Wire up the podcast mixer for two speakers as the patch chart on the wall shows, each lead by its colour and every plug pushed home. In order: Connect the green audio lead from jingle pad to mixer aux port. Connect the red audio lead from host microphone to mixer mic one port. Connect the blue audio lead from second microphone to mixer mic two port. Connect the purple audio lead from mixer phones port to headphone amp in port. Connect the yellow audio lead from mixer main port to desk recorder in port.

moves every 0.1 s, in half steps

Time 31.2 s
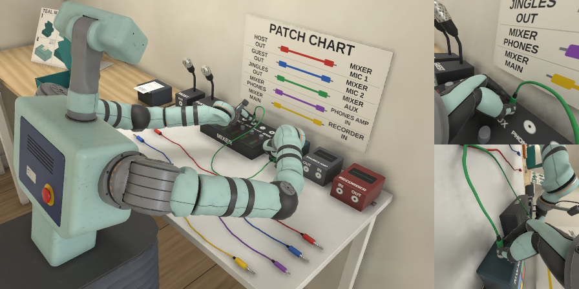C532 R557680525540583539430500571000t514531604i514548605m506538553e539641420 L541671579581555521525500403000t512469604i514453605m506463553e435650533

R513504507 L503518496498502501500
R511504508 L501518497
R510502506 L499518498
R509500504 L498518497
R507498501 L496516493
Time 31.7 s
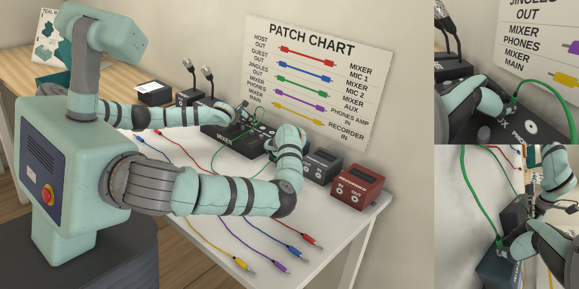C532 R558680526539583539430500571000t515531604i514548605m506538553e538641422 L541673579581555520524500403000t513470604i514453605m506463553e436650533

R508498498 L499512489
R510498497 L499510489
R512500498 L500510488
R511502499 L503512489
hold
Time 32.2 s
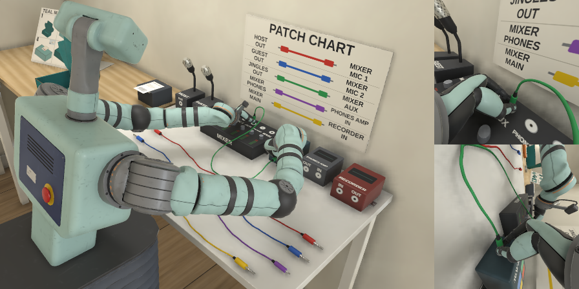C532 R559680526540583540429500571000t516532604i514548606m506538553e538641421 L541673579581555521525500403000t513469604i514453605m506463553e436651532

R510502501 L502512492
L501512493
hold
R507500501
R503500498 L498508492
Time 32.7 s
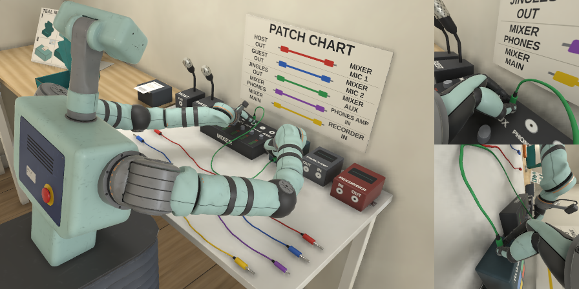C532 R559680526540583540429500571000t516532604i514548606m506538553e538641422 L541673579581555521525500403000t513469604i514453605m506463553e436651532

R498500497 L495504491498500501500
R498500497 L495504491e524480489
hold
Lt505466480i507536475
hold
Rt502528486i505471484 Lt503473487i505529484
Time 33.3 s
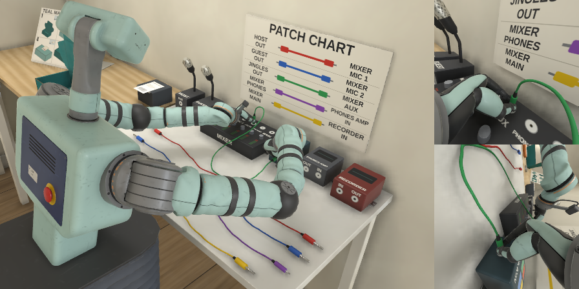C532 R558680526540583540430500571000t515532604i514548606m506538553e539641421 L541673579581555521525500403000t513469604i514453605m506463553e435650533

R498498497t501510496i502489496 L496502493t501490497i501511496
Rt500499500i500501500 L496500493t500501500i500499500
Rt500499500 L495498491
R496496497t500498500i499501500 L494498490t500501499i500498500
R493484495t500498500i500501500 L483496489499510498500i500498500
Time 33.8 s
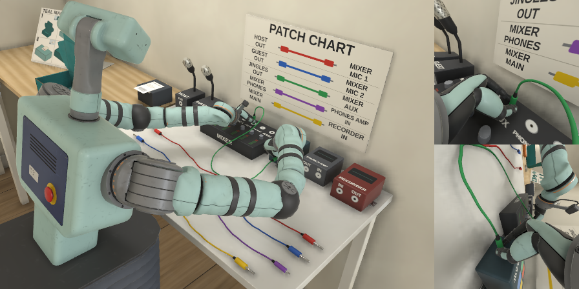C532 R559680526540583539430500571003t515529604i514551606m506538553e539641420 L540673579581556520524500403003t513472604i514450606m506463553e435651534

R490468490t499495500i499505499m500500501 L465492487500516500500t500505500i500494500m500500501
R487460489500500500500t498494500m500500502 L458488487500518500500i499494499m500501504
R488460491m500499506 L459490488499520498500m500501503
R489462492t499498500i500501500m500500505 L460494490499520498500i499498500m500501506
R492466490m500500503 L463496491500518500500m500500503e475488521
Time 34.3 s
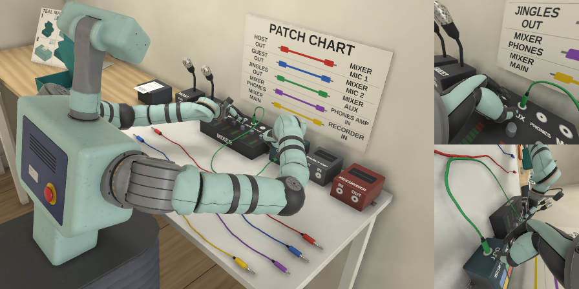C532 R557671525540583539430500571010t513523604i513556605m506537558e541636418 L531670577583555507509500400010t513477604i513444605m506464557e420654541

R494478494m499500502 L476498493
Lm500500502
Rt499500500m500500502
Rm500500502
Lm500500502
Rm500500502 L495500496
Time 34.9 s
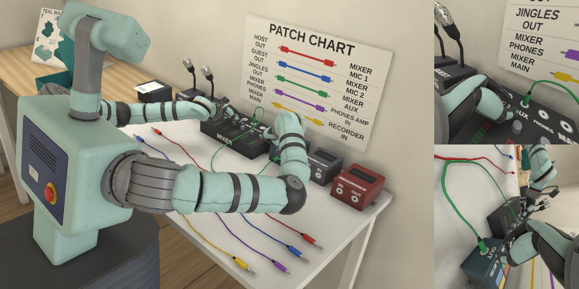C532 R556668524540583539430500571010t513524604i513555605m505537560e541635417 L529670576583555504504500400010t513477604i513444606m506464561e416653544

Ri499500500
L494502497
Rm500500501
hold
hold
R490490490500506500500t500496500i500503500 L479484491502506503500t500503501i500497500
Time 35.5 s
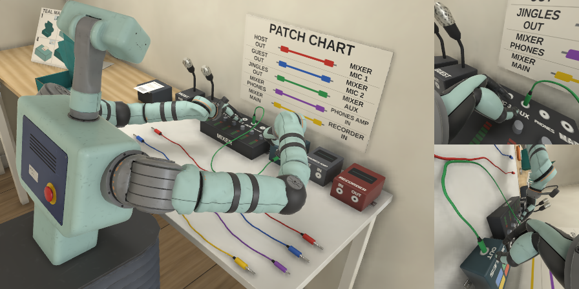C532 R556668524540583539430500571010t513524604i512556605m505537562e541635417 L528670576583555504504500400010t513477604i513444606m506464562e416654544

R481482483500514500500 L459466488501510506500
R475472475500520500500 L440450487502512508500
R470468471499526498500e506478499 L425440485504516511500e455460534
R469466469499528498500 L421434482505518513500e450450537
R471468468500526500500 L422432484505518513500e450448530
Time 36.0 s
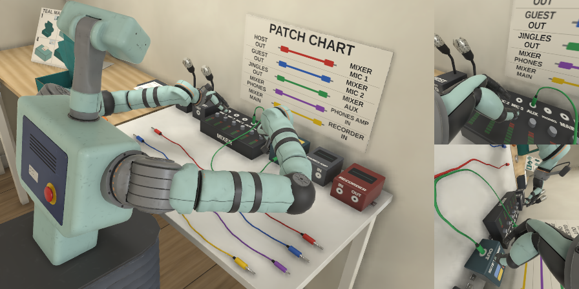C532 R551661518548582530446501584015t512520604i513558605m505537563e544628410 L512656573578562496492504400015t513480605i513441606m506464562e400646553

R475472464501526502500 L421434485505518513500e449446524
R482476460501528502500 L419436486505520513500e447444520
R488482454498528501500 L416448489506520515500e444446515
R495488450498526501500 L418462497508518518500
R501492444500526500500 L430478502511514524500
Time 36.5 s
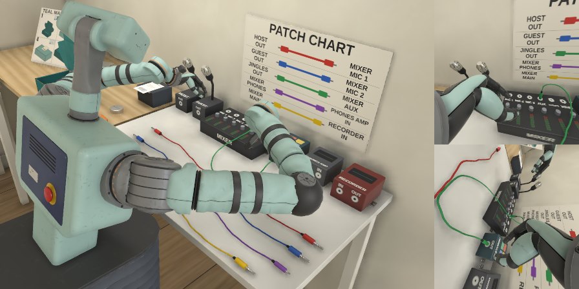C532 R547655508553583519467500594015t512520604i513558605m505537563e546623403 L492642570569571488476508403015t513480605i513441606m506464562e379629557

R507498439500528500500 L443492504514512529500
R514502435498528501500 L449504508515510531500
R520504434498526501500 L451510511517508530500
R521504431498526501500 L450516514518508531500
R520506429500528500500 L450520514518508531500
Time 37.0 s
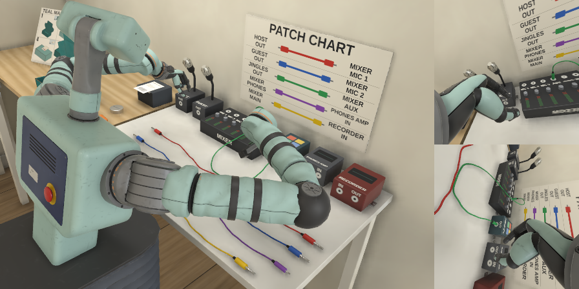C532 R552654490556583505491500600015t512520604i513558605m505537563e546620390 L477643573546588494463513408015t513480605i513441606m506464562e370619557

R519506432500528500500 L450520514517510530500
R519504432498526501500 L449520515517508530500
R521504431498528501500 L449522515518508531500
R521504431500528500500 L450524514518508531500
R521506431499528498500 L451522516517508530500
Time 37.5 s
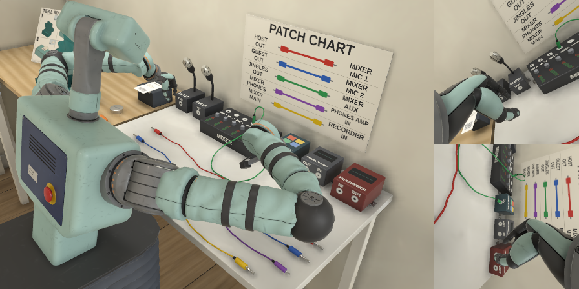C532 R559656469555583489520499598015t512520604i513558605m505537563e543615376 L461650578516598508450515415015t513480605i513441606m506464562e364614555

R521506431497528499500 L450522514517508530500
R521504431498526501500 L450524514518508529500
R520504434500526500500 L450522514518508529500
R517502445500522500500 L458518512514506524500
R511502457500516500500 L470514508510504517500
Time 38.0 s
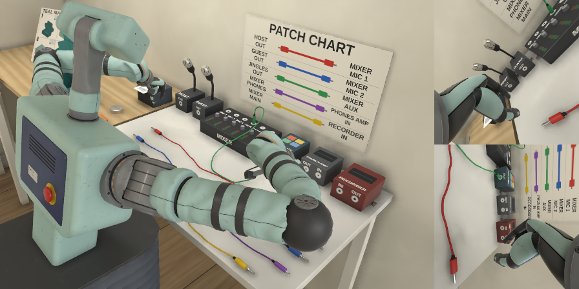C532 R564657451551583476543500590015t512520604i513558605m505537563e538608365 L448656582491597523440513421015t513480605i513441606m506464562e360612553

R505502476500510500500 L481508504506502510500
hold
L497500499
hold
hold
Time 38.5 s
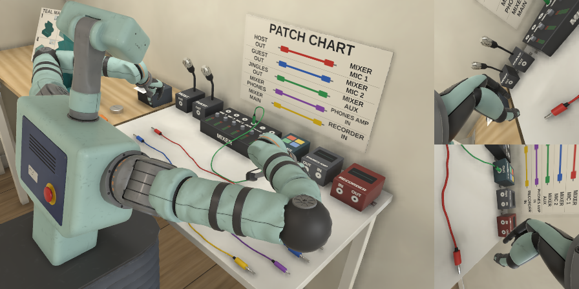C532 R565657449550583474547500588015t512520604i513558605m505537563e537607363 L446657583486596526439512422015t513480605i513441606m506464562e359612553

R498500497
R501516490500508500500 L501516493503504505500
R508542482500520500500 L505542484508508518500
R511560475500528500500 L508562477512512525500
R512566473500532500500 L511566475513512527500
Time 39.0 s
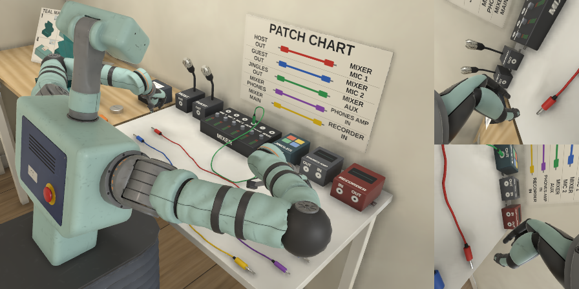C532 R567665446545583467558501582015t512520604i513558605m505537563e538612365 L447665581477592532433508426015t513480605i513441606m506464562e364618555

R512566473501532497500 L510566476513512527500
R509564472501532497500 L509568475511512528500
R505548476500524500500e513548536 L504552479510510522500
R500524488500512500500e511530528 L502524487
Re510520526 L497506495501500502500
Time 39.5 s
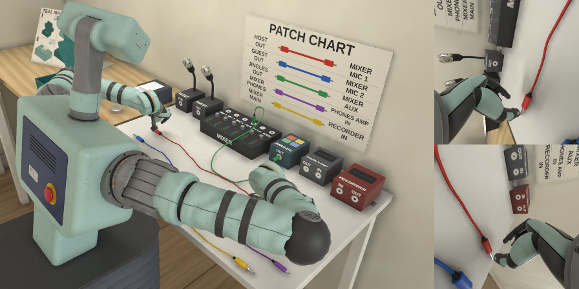C532 R570679440537583458576500565015t512520604i513558605m505537563e540620368 L449679577462582543426500433015t513480605i513441606m506464562e373629556

hold
L496498497500500500500
hold
R499510498500498500500 L498510497
R497528499500496500500 L498530497
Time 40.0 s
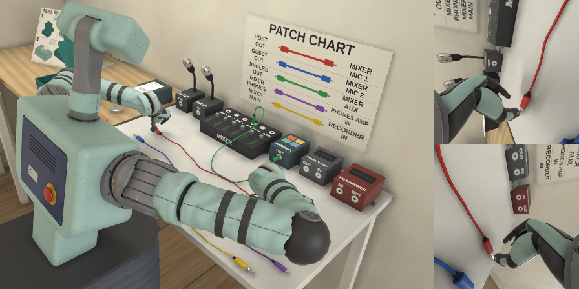C532 R570680440537583458575500566015t512520604i513558605m505537563e540620368 L449679576462582543426500433015t513480605i513441606m506464562e373630557

R497536499 L496538497
R496532497 L496530497
R496526497 L498524497
R496522497 L498522497
R496516497 L496518497
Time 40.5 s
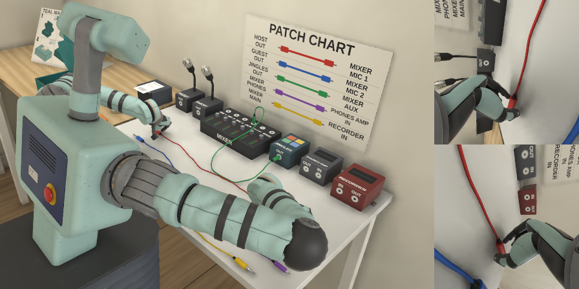C532 R569688440538583458574500567015t512520604i513558605m505537563e540625369 L449688576462582542426500433015t513480605i513441606m506464562e374634556

R499508498
hold
Rt500500501
Lt500501500
Rt500505500i500495500 Lt500493500i500506500
Rt501506500
Rt501506500 Li500507500
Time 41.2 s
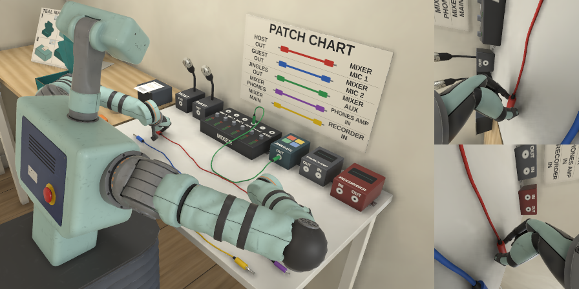C532 R569688440538583458574500567013t512521605i512557605m505537562e540626370 L449688576462582543426500433012t512478605i512442606m506464562e374635556

Rt501505500i501494500 Lt501494500i501508500
Rt501505500i501493500 Lt501494499i501508499
Rt501505500i501493500 Lt500494499i501509499
Rt500505500i501491499 Lt500499500i501507499
Rt500505500i501490499 Lt501495498i502510497
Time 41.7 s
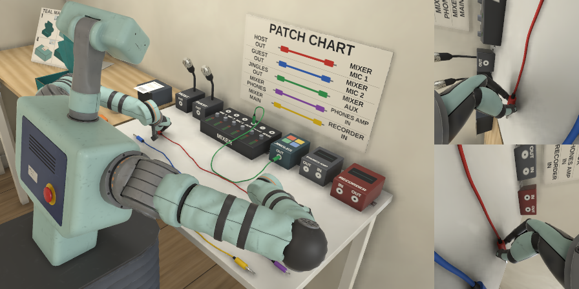C532 R570688440538583458574499567004t512528605i512553607m505537563e540626370 L449688577462582543426501433003t512471605i513448607m506464562e374635556

Rt500501500i501492499 L496504497498500501500t501491497i502513496m500500498
Rt501505498i502490497m500500499 Lt502488496i503515495m500500497
Rt501509496i502487495m500500497 L497504495
Rt502512495i503485494 Lm500500497
Rm500500497 Li502514495m500500497
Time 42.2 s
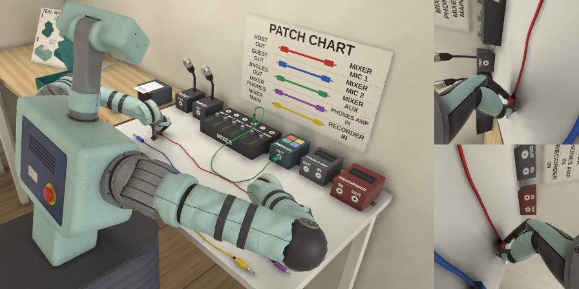C532 R570688440538583458574499567002t513529604i513551606m505537560e540626370 L449688577462582543426500433001t513470604i513449606m506464559e374635556

Rm500500497
Rt501511497 Lm500500497
Rm500500497
R495502496 L496502497
R495496496 L496496497m500500498e520500503
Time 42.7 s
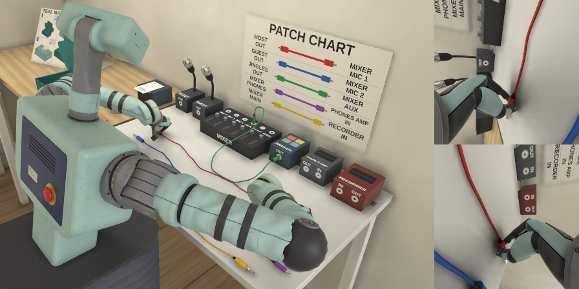C532 R570688440538583458574500567002t513530604i513551606m506537556e540625369 L449688577462582543426500433001t513471604i513449606m506464555e374635556

R496484497m500500498 L498486497
R496468500t501510497i501488496m500500498 L500474496t501490497i502512496m500499498
R490454508t501507498i501491498m500500498 L501462490t500494498i501508497
R486440517t501506498i501493498 L508448486t500495499i501507498m500499500
R486442524509504504500i501492498m500500501 L515448482501506502500t500494498m500500502
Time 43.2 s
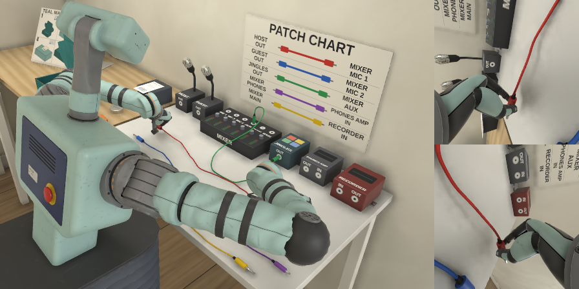C532 R568680442538583458574500567002t513529605i513551606m506537554e541621370 L450681575462582542426500433003t513472605i513450606m506463553e375630557

R489454529521508509500 L519462480500516504500
R490462535528512509500t501507498 L522476478498524505500
R487466539533514509500 L526484476499528507500
R488468544534512511500 L528486475500532509500
R488468544534512511500 L528488475499532507500
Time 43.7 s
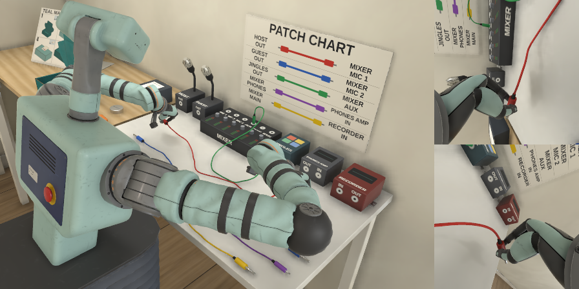C532 R565667454526594478581491558003t513528605i513550606m506537555e542618372 L458672570467580551412495452003t513472604i513449606m506463555e378627558

R488468541533512509500t501509498m500500501 L529490475499532507500
R487468542531512510500t501510497i501491497m499500500 L529490475498532508500
R488468544532512512500i502489497m500500499 L529488475498530508500
R488468544534512511500t501511496i502488496m500501498 L529488475499530507500
R487468542534514511500t501512496i502487496 L529490475499532507500
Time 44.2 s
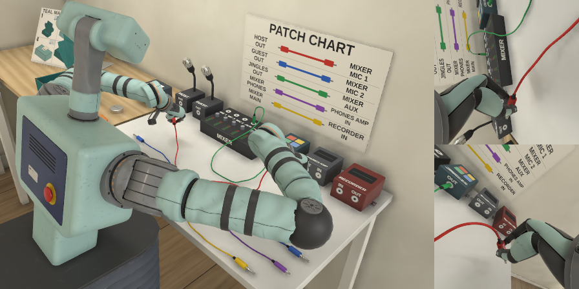C532 R562658467515599505589485544002t513529604i513550606m505537555e543619377 L467669564478578558403487480003t512472604i513449606m506463555e382626558

R487470542534514511500t502513496m500501498e510520543 L528488475499532507500
R487470542533512509500t502512496 L528488475499532507500
R485468543533512509500 L528488475499530507500
R487470542532512512500 L528488475498530508500
R488470544532512512500 L530488476498532508500
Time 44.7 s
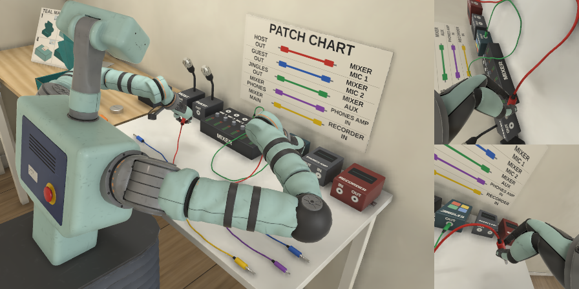C532 R559651479507595531594483528003t513529604i513550606m505538553e544621383 L475666559489577563402480507003t512472604i513449606m506463555e387625559

R485470543533512509500 L530488476499532507500
R485470543533512509500 L528488475499530507500t501492498i501508498
R485470543534512511500 L528488475499530507500t501491497i501509497
R485470543534514511500 L529488477499532507500t501493498i501507498
R485472543534514511500 L528488475499532507500t501492498i501508498
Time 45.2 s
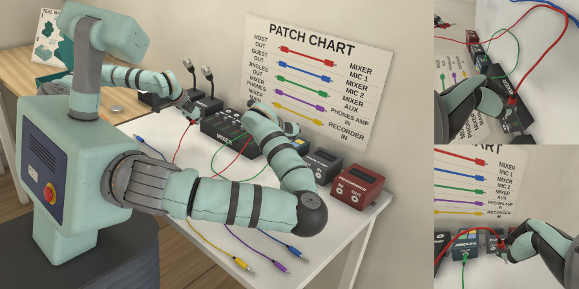C532 R555641494503580560599488510003t513529604i513550606m505538553e545626391 L485662553503577564412472539002t512471604i513449606m506463555e393624559

R483472544533512509500 L528488475498532508500t501491497i501509497
R483472544533512509500 L530488476498532508500t502490497i502511497m500500499
R485470543534512511500 L530488476499532507500t502489497i502512496
R485474538529512511500 L525488479498528505500t501488497i502513496m500499498
R487480530523510508500 L518490483499522503500t501487496
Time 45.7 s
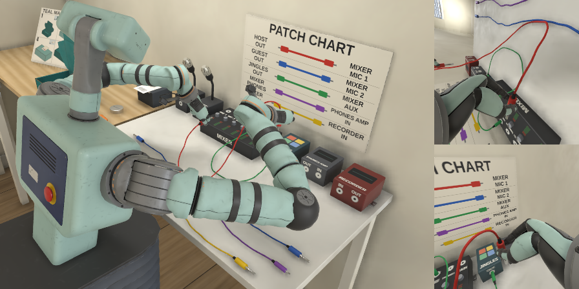C532 R553633506504561579600497498003t513529604i513550606m505538553e544632403 L494659547515578560428467561002t513471604i513450606m506463554e401622558

R490486519515506503500 L511494487499514503500
Rt501510497i502488496 Lt501490497i502511496
R495500498503500501500t500507498i501492497 Lt501493498i501508497
Rt500506499i501493498m500499501 Lt501494498i501507498m500501501
Rt500507498m500499502 Lm499501502
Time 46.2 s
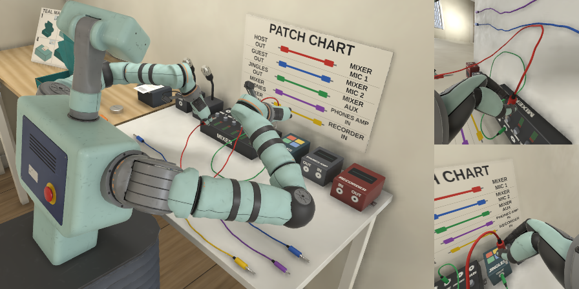C532 R551631510505553585600500494003t513529605i513550606m505538553e544634406 L496658546519579558434466567003t513471605i513449606m506462553e403622557

Rm500499503 L498500497
Rt501508498 Lm500500502
R495498496
hold
R495500496
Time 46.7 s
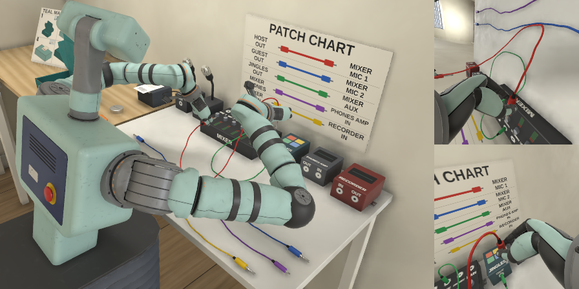C532 R551631510505553585600500494002t512529605i513551606m505537556e544634406 L496658546519579558434466567003t513471605i513449606m506463556e403622557

hold
hold
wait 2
B500506500
B500516500
B499526500
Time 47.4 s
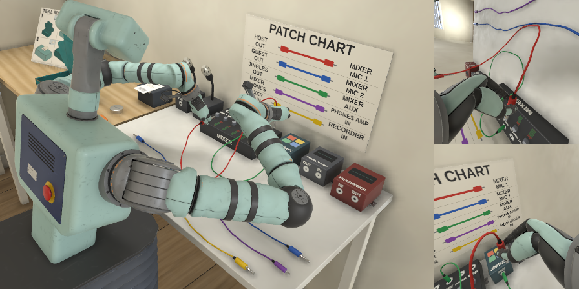C532 R549631512505553585600500494002t512529605i513551606m505537556e542634408 L494658548518579559434465567003t513471605i513449606m506463556e401622560

B498536501
B498546501
B498553501
B498559502
B498563502
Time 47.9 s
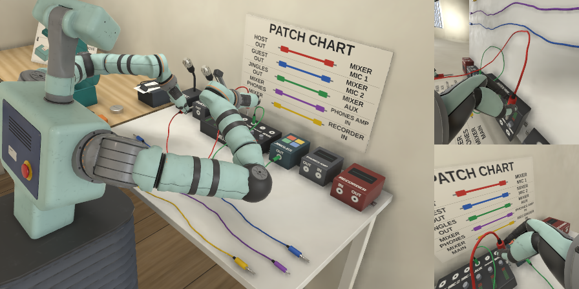C532 R527631533505553585600500495002t512529605i513551606m505537556e523634427 L472658569518579558434466567003t513471605i513449606m506463556e381622578

B498565501
B498565501
B497563502
Rt502507498 B498559502
B499553501
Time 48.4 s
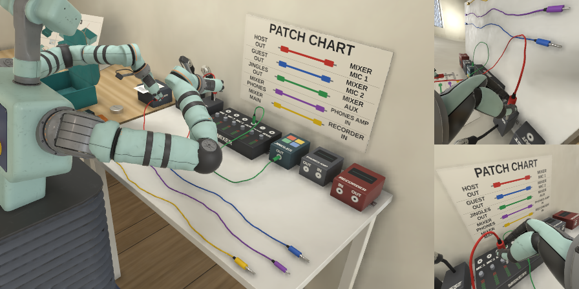C532 R503631556505553584600500495002t512529605i513551606m505537556e498634450 L448658591518579558433466567003t513471605i513449606m506463556e358623601

B498546500
B498538501
B499528501
B499517500
hold
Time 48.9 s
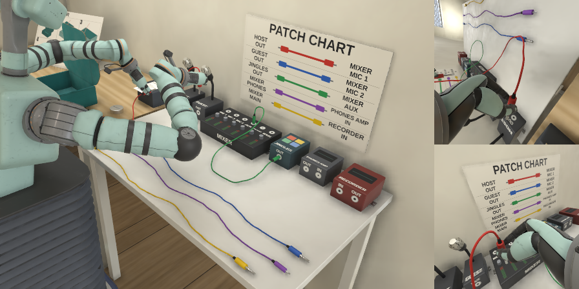C532 R489631569504553584600500495002t513529605i513551606m505537556e484634463 L434658605518579558433466567003t513471605i513449606m506463556e345623614

hold
hold
hold
hold
hold
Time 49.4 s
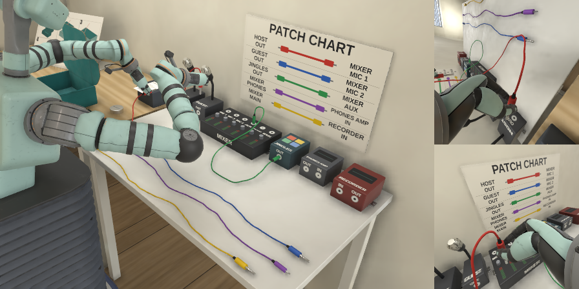C532 R490631569504553584600500495002t513529605i513551606m505537556e484634464 L434658604518579558433466566003t513471605i513449606m506463556e344623614

hold
Lt499494498
hold
R500498496
R498498497
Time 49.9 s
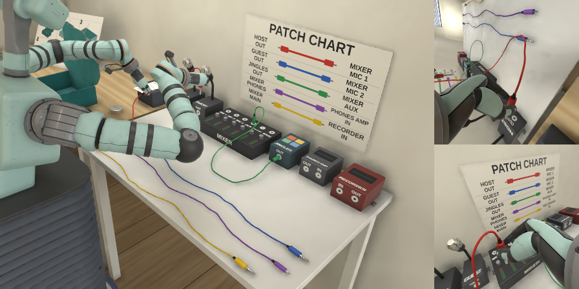C532 R490631569504553585600500495002t513529605i513551606m505537556e484634463 L435658604518579558433466566003t512471604i513449606m506463556e345623614

R501500502 L499502498
R516506516500504500500 L507512501
R533514534500508500500 L517522502
R547522556500512500500i501492498 L524536507
R560526570500514500500t501509497i501491497e477502591 L531544510
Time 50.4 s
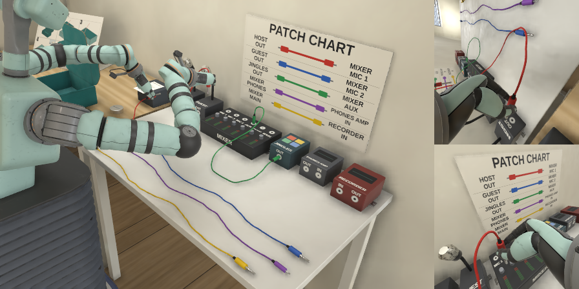C532 R499635580510554584599500488002t513529605i513551606m505537556e483636471 L439665606518579558433466566003t512471604i513449606m506463556e347626613

R563526577502516499500t501510497i502489497m500500499e474494597 L531548510502502499500t501493498
R562526575502516499500t501511496i502488496m500500498e467490601 L531546510t502492498i502509497
R560532572502516499500t501512496i502488496e458488606 L531544510t502490498i502510497m500500499
R556536563502516499500t502513496i502487496m500501498e450484603 L531538510t502489497i502511496m500500498
R537544541502512499500t502512496 L526530510t501488496i501511496
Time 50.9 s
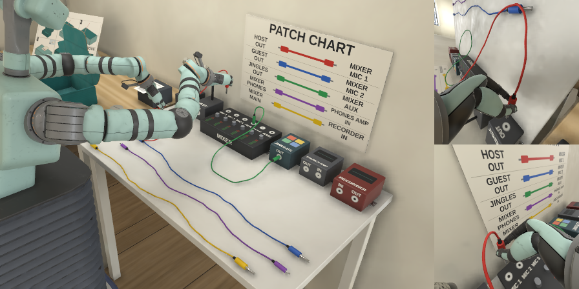C532 R516644600521554582597500475002t513529605i513550606m506538554e475634493 L448677611518579558434466567002t513471605i514450606m506463555e354634610

R520548519 L521520509t501487496i501513496m500500498
R509550504i502487495 L517512511t501488496
R500552496 L518508513t501490497i502511497
R496544493t501511497i502489496 L516506512t501493498i501508497
R497532495t501507498i501492498 L511502508t501492498i502509497
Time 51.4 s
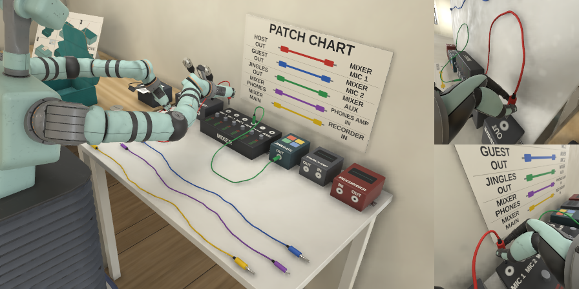C532 R518657603522553582596500473003t513529605i513550606m506538553e471638497 L453681615518579558434466567002t513471605i513450606m506463553e358636607

R497514495t501506498i501493498m500499501 L504498503t501493498i501508498
Rt501507498m500499502 Lt501493498i501507498m500500501
Lm500500502
Ri501493498m500500502
L500498496
hold
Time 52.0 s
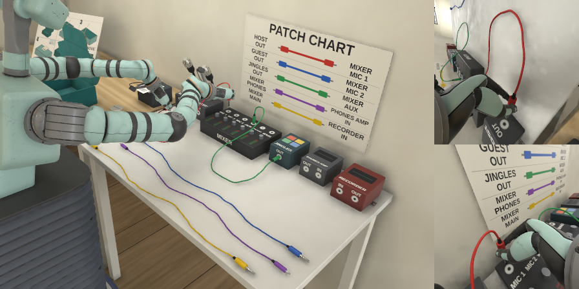C532 R518659603523553582596500473003t513528605i513550606m506537555e471639497 L453681616519579559434466567003t513471605i513449606m506463555e359636607

hold
hold
R498498492 L499496494
R500496491 L501496493
hold
R497498495
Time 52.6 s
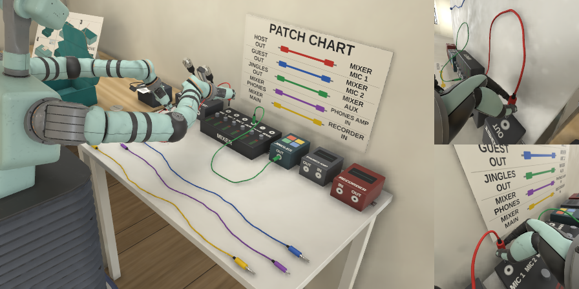C532 R518658602523553582596500473003t513528605i513550606m506537556e471639497 L454681615519579559434466567003t513471605i513449606m506463555e359636607

hold
hold
R498500492
R496506493 L503498501
R497512495 L507498505500502500500
R498516497 L508498507
